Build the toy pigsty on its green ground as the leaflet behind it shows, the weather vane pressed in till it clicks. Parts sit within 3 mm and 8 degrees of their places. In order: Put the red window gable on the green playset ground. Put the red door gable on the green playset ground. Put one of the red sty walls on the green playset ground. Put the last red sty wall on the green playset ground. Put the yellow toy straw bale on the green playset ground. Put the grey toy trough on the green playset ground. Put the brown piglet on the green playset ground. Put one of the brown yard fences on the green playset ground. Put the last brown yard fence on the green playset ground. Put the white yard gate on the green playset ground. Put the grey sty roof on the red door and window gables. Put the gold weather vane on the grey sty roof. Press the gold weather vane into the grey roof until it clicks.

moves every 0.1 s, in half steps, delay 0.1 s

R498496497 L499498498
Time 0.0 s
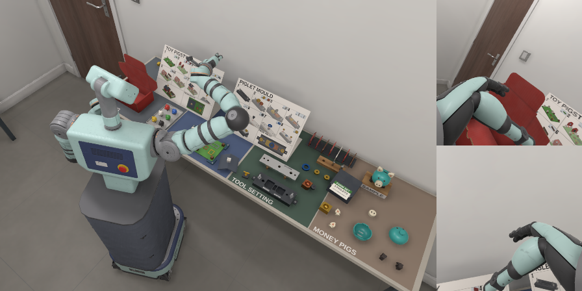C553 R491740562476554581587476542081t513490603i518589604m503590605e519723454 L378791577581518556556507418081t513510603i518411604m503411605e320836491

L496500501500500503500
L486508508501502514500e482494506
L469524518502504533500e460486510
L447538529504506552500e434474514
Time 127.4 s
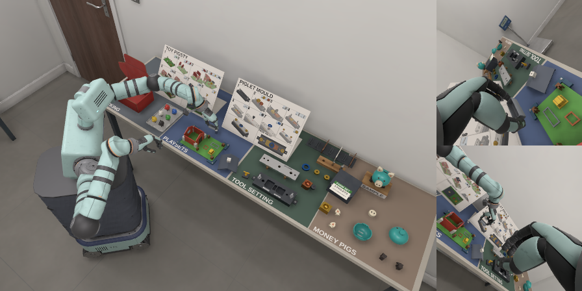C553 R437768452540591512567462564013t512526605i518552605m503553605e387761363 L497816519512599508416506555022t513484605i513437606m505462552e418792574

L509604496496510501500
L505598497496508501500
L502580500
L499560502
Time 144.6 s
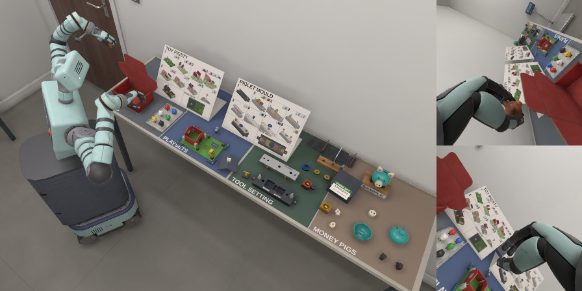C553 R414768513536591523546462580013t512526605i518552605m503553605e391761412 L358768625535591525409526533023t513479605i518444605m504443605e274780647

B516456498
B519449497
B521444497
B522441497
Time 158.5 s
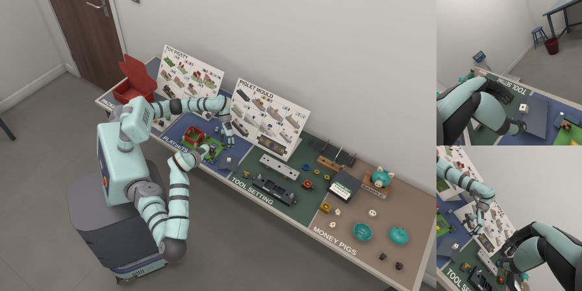C553 R498768438537591521551462577013t512526605i518552605m503553605e471762339 L518819496486597481445509583043t512489605i518433606m503433605e455809548

B537453493
B539450492
B541448491
B542446491
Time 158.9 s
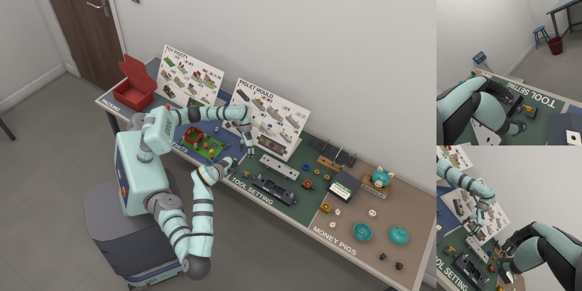C553 R522768422537591520553462576013t512526605i518552605m503553605e493762323 L543819480486597481447509584043t512489605i518433606m503433605e482809533

B543445492
B544444492
B545444491
B545443490
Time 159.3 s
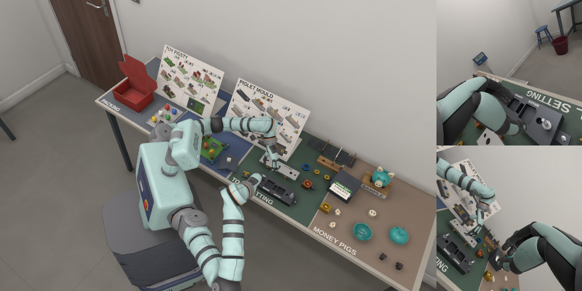C553 R549768404538591519555462574013t512526605i518552605m503553605e517762306 L571819460485597482449509586043t512489605i518433606m503433605e511809515

B545443490
B545443491
B545443491
B544444491
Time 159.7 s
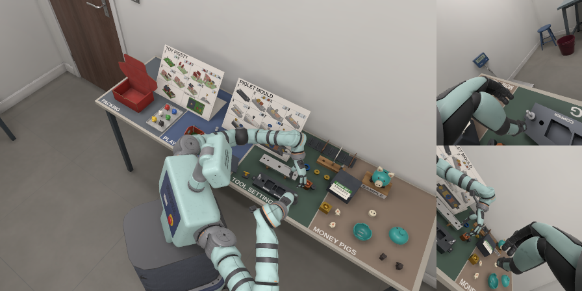C553 R575768383538591518557462573013t512526605i518552605m503553605e541761286 L599819440485597482452508587043t512489605i518433606m503433605e541809496

B543446492
B541448492
B540450492
B538452492
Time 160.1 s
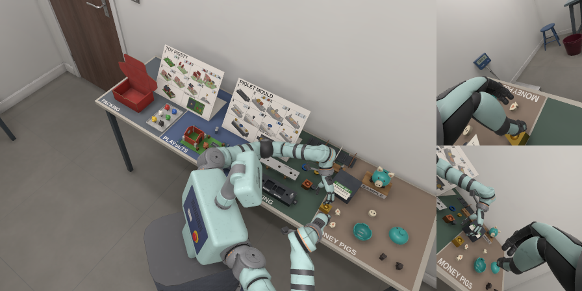C553 R600768364539591517559462571013t512526605i518552605m503553605e563762268 L626819419484597483454508588043t512489605i518433606m503433605e569809478

B536455493
B533458493
B531461494
B529464494
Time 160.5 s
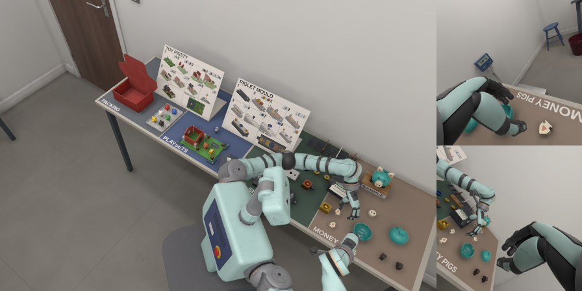C553 R621768347539591516560462570013t512526605i518552605m503553605e580762253 L647819402484597483456508590043t512489605i518433606m503433605e590809462

B526468495
B522472496
B519476496
B516480496
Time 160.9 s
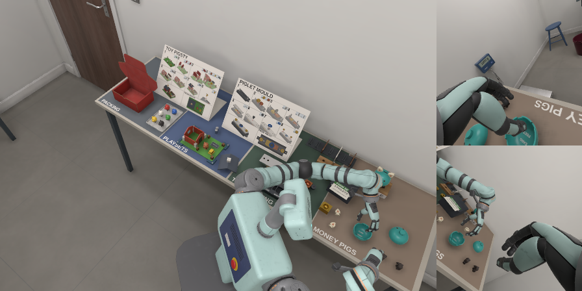C553 R635768335539591516561462569013t512526605i518552605m503553605e592762243 L662820390483597483457508590043t512489605i518433606m503433605e605809452

B512484497
B509489499
B505494499
B502498500
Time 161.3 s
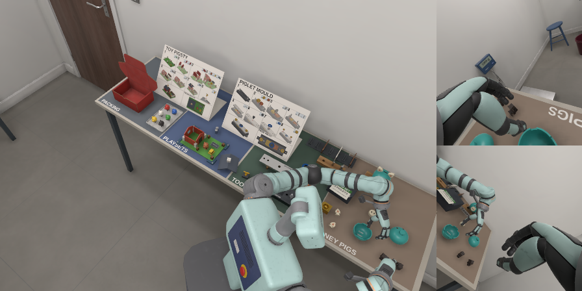C553 R641768330539591516562461569013t512526605i518552605m503553605e597762238 L668819384483597483458508590043t512489605i518433606m503433605e611809447

hold
hold
hold
hold
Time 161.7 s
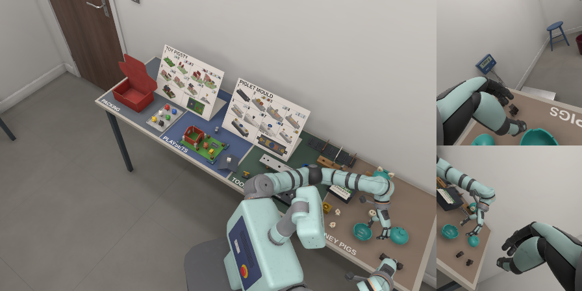C553 R640768330539591515562461569013t512526605i518552605m503553605e597761238 L668819385484597483458509590043t512489605i518433606m503433605e611809447

L500498522504498497500t501496500i500504500m501503500
L502498548505494495500t501490500i500509500m501509500
L505500574509490492500t500487500i500512500m500512500
L506500594510488488500t500491500
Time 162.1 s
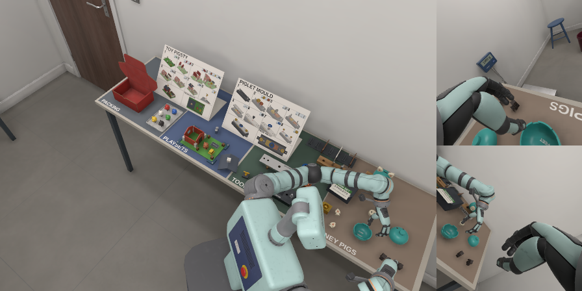C553 R641768330539591516562461569013t512526605i518552605m503553605e597762238 L669820391486598486456507589032t513483605i518439606m504438605e608809453

L508500604512488488500t500494499i500505499m500502500
L508502606514486487500t500499500i500503500m500502500
L508502606514486487500t500499500i500502500m500501500
L508500604512486488500t501492498i500506498m500504499
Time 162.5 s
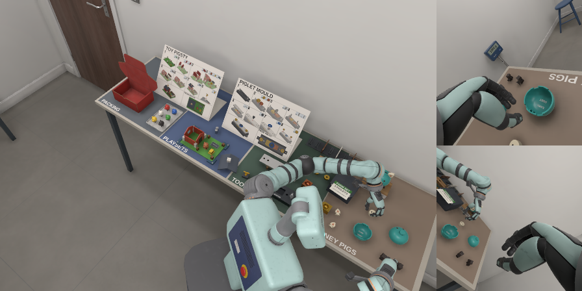C553 R641768330539591516562461569013t512526605i518552605m503553605e597761238 L671821414497600494447503585018t513476604i518446605m503445605e601809464

L508500604512486486500t500498500i500501500m500502500e469506534
L508502606512488486500t500495498i500504499m500502499e471510529
L508502606512486486500t501490497i499507498m500503499e472506527
L508502604512486486500t500499500i500501500m500501500
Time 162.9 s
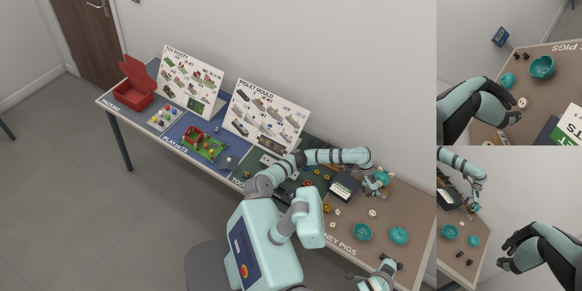C553 R641768330539591515562462569013t512526605i518552605m503553605e597762238 L673821438507600503439502579009t513471603i518450605m503447605e594810472

L508502604511486484500t500496499i500502499m500502500
L508502604509486484500t499507502i500494502m500499501
L508502604509486484500
L508504604509486484500
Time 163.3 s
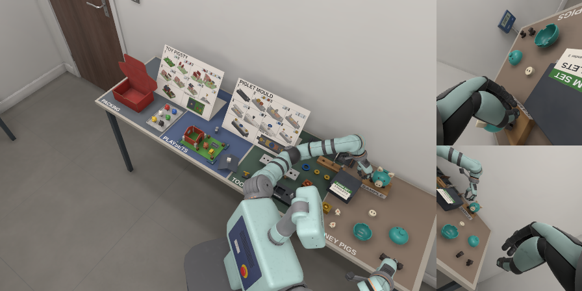C553 R641768330539591515562461569013t512526605i518552605m503553605e597762238 L676822461517598511431504573007t513469603i517451605m503449605e587811477

L510506604509486484500
L509512602509486484500
L508530594509488484500
L506546582509488484500
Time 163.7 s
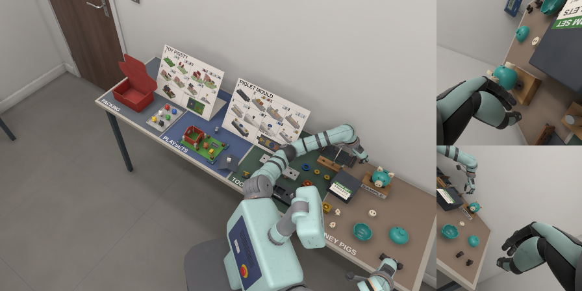C553 R641768330539591515562462569013t512526605i518552605m503553605e597762238 L678825485527594520425508566013t513473604i517448605m503448605e584812479

L503550552508490486500
L500548524505494491500
L499532506
L500514500
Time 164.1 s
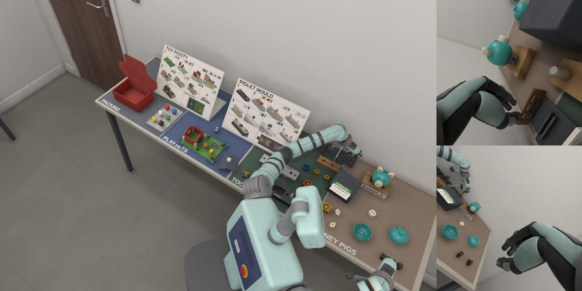C553 R641768330539591515562462569013t512526605i518552605m503553605e597762238 L679836495533591526422511562013t513473604i517448605m503448605e581818478

L499502496
L497498496
hold
hold
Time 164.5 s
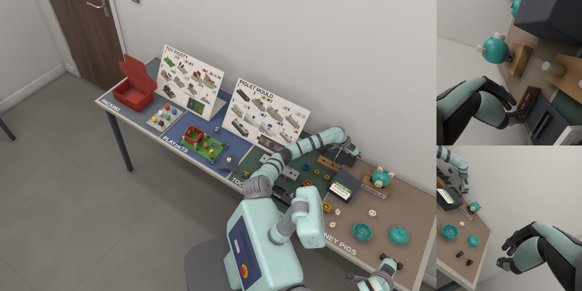C553 R641768330539591515562462569013t512526605i518552605m503553605e597762238 L679837495533591526422511562013t513473604i517448605m503448605e581818478

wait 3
L500496498
hold
hold
L498496498
hold
L501502496
L507510491
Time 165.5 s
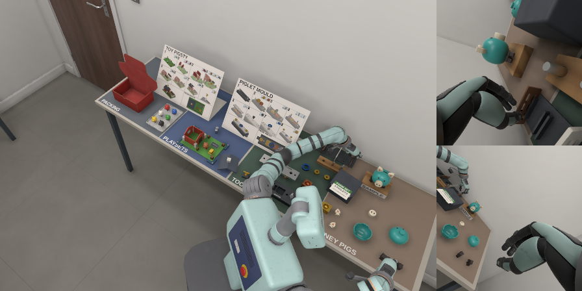C553 R641768330539591515562462569013t512526605i518552605m503553605e597762238 L679837495533591526422511562013t513473604i517448605m503448605e581818478

L509516490502500500500t500496500i500506500m500505500
L505520493
L501514496t500496500i500506500m500505500
L500504498t500496500i500506499m500505500
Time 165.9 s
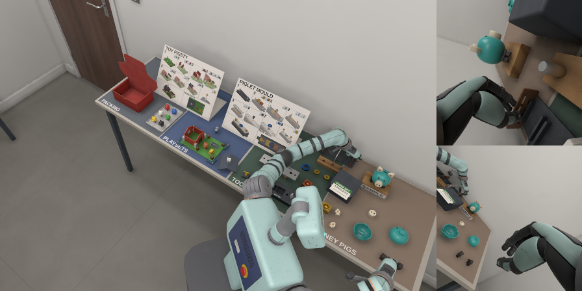C553 R641768330539591515562462569013t512526605i518552605m503553605e597762238 L681842493533591526422510562005t513470604i517453606m503452605e582820476

Lm500505500
Lt500501500i500502500m500501500
Lt501494498i500504499m500501499
Lt501486495i500508497m500502498
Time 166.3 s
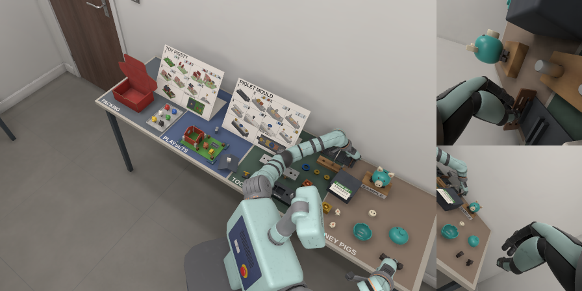C553 R641768330539591515562462569013t512526605i518552605m503553605e597762238 L681842493533591527422510562002t513470605i517455606m503455606e582820476

Lt502482493i499511495m500504497
L498484498t502484493
L496462499t502484494i499512495m501506498
L495434493500498500500m501506498
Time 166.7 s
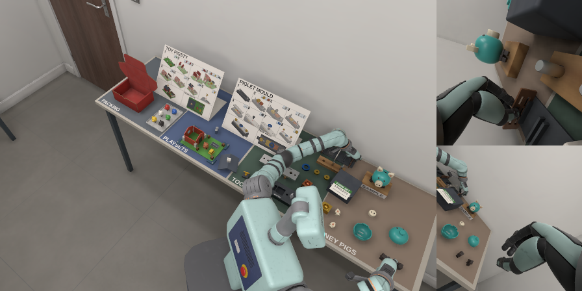C553 R641768330539591515562462569013t512526605i518552605m503553605e597762238 L681840493533591527422510562000t513467604i517456605m503455605e583819477

L491410485500494500500
L484402466500490500500m500506497
L474408446498486502500
L465426429498484502500
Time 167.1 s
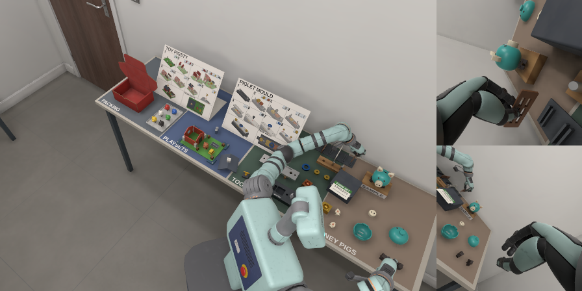C553 R641768330539591515562462569013t512526605i518552605m503553605e597762238 L679822488531591529419510557000t513468604i520457605m504455605e581812480

L459444414498484502500e488490510
L453464405498484502500e491494508
L453478401500482502500e493494505
L452488399500482502500e502492502
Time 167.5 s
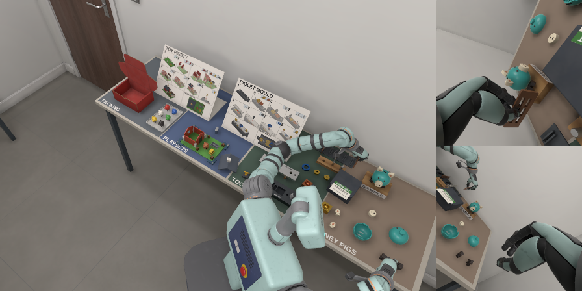C553 R641768330539591515562462569013t512526605i518552605m503553605e597762238 L670812469526591532412509546000t513468604i520457605m503455605e578809483

L450492397498484502500e511488496
L452494399498484502500
L453494403500484502500
L460502418500488502500
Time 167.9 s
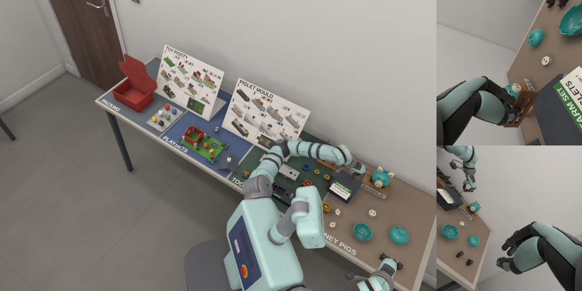C553 R641768330539591515562462569013t512526605i518552605m503553605e597762238 L660810447521591536406508534000t513468604i520457605m503455605e581805482

L474512446498492502500t503483493
L485514470498496502500
hold
hold
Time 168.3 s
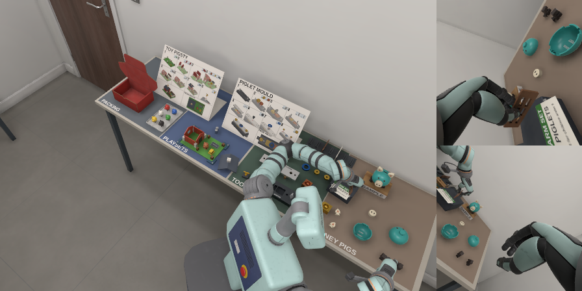C553 R641768330539591515562462569013t512526605i518552605m503553605e597762238 L655813437518591538404507528000t513468604i520457605m503455605e584804480

hold
Li497512494
hold
hold
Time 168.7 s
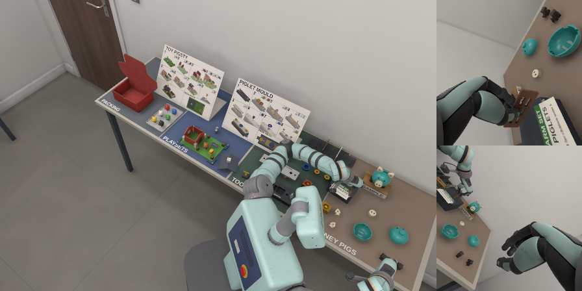C553 R641768330539591515562462569013t512526605i518552605m503553605e597762238 L655813437518591537404507529000t513468604i522459605m503455605e584804480

L498498500
hold
Lt503482493i494511495
hold
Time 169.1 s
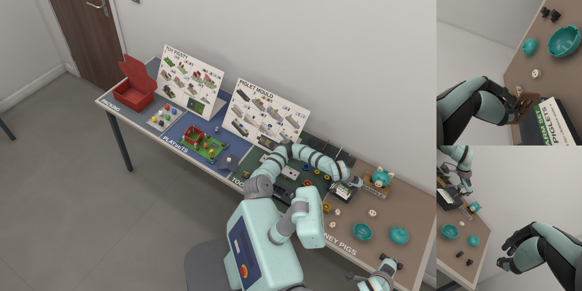C553 R641768330539591515562462569013t512526605i518552605m503553605e597762238 L655813437518591537404507529000t513469604i522459604m503455605e584804480

hold
Lt504482493i499510495 B500500502
B500500508
B500500516
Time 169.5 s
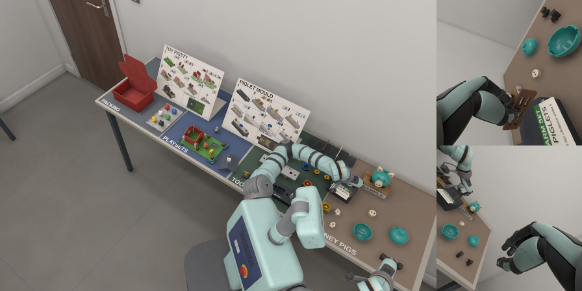C553 R641768331539591516561462569013t512526605i518552605m503553605e598762239 L655813437518591537404507528000t513468604i517457605m503456605e583804481

B500501524
B500501532
Li498513495 B499501541
B499501548
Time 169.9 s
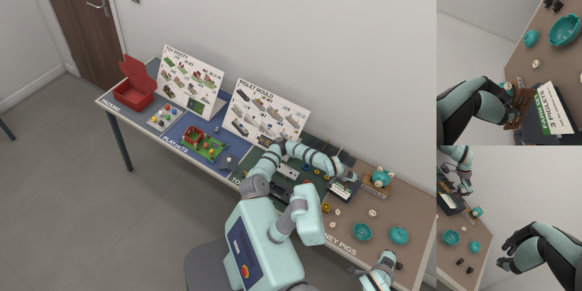C553 R642768340538591519555462574013t512526605i518552605m503553605e608762246 L648813448515591539402507520000t514468604i518456605m503456605e570804486

B499501554
Li501512495 B500501561
B500501566
B499502571
